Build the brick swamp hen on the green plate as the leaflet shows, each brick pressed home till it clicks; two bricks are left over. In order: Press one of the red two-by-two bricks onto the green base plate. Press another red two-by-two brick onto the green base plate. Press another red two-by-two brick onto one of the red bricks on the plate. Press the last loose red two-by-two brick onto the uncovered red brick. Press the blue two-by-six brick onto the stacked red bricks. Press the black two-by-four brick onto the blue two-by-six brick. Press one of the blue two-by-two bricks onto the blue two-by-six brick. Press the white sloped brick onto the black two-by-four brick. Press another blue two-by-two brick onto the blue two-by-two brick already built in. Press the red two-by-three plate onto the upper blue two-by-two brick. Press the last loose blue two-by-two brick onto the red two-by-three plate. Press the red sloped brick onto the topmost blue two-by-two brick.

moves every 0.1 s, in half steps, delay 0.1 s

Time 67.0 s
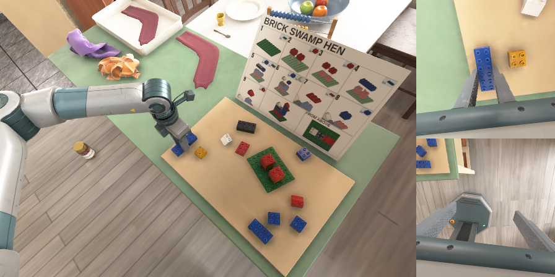C560 R538605197500600500557500418128e576549121 L451673341500600500571500430031e370591321

L520442490500490500500
L539434483500480500500
L562442475501468502500
L580458469501462502500e573494522
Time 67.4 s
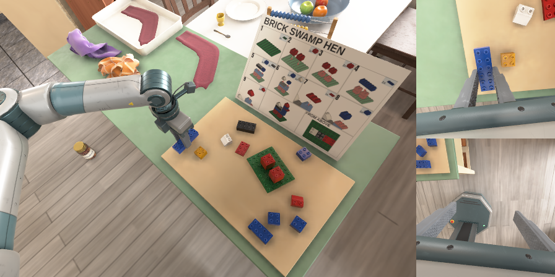C560 R538604197500600500557500418128e576549121 L456664339500600500576500436031e371589322

L589478465500458500500e588496523
L593486464500456500500
L592490463500456500500
L594492462502456499500
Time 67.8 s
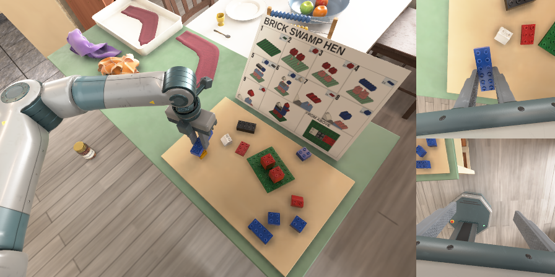C560 R538605197500600500557500418128e576549121 L472660333499600500591500458031e385588326

L594492462501456497500
L594492462501456497500
L594492462499456498500
L594492462500456500500
